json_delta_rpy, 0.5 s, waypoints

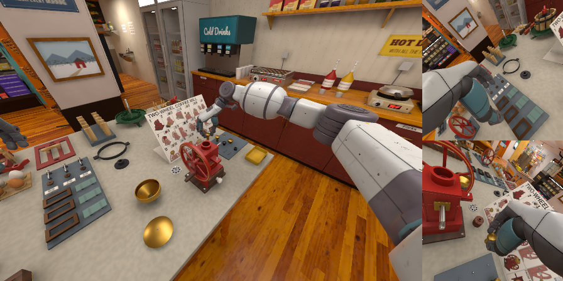R 840 -212 154, 1 0 -100, 17 99 0, 18, tips 22 37 153, 33 75 155, 9 75 155. L 666 424 335, 0 0 -100, -98 -18 0, 83, tips 22 -6 153, 34 -109 155, 9 -109 154. Base. Head -18 37. Camera 213 -27 601, 76 -25 -61, -31 -95 0

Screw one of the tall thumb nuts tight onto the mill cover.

{"right": {"position": {"x": -79.9, "y": 61.7, "z": 78.4}, "rotation": {"roll": 0.2, "pitch": 0.8, "yaw": 40.4}, "grip": 0.02, "thumb": {"thumb_x": 1.8, "thumb_y": 16.8, "thumb_z": -4.8}, "index": {"index_x": -1.6, "index_y": -9.7, "index_z": -3.1}, "middle": {"middle_x": -0.8, "middle_y": -9.2, "middle_z": -4.1}}, "left": {"position": {"x": -0.4, "y": 0.2, "z": 0.7}, "rotation": {"roll": 0.0, "pitch": -0.1, "yaw": 0.0}, "thumb": {"thumb_x": 0.1, "thumb_y": 0.0, "thumb_z": 0.0}, "index": {"index_x": 0.0, "index_y": -0.5, "index_z": 0.0}, "middle": {"middle_x": 0.0, "middle_y": -0.7, "middle_z": -0.2}}, "base": {"forward": 0.2, "left": -0.1, "turn_left": 0.0}}
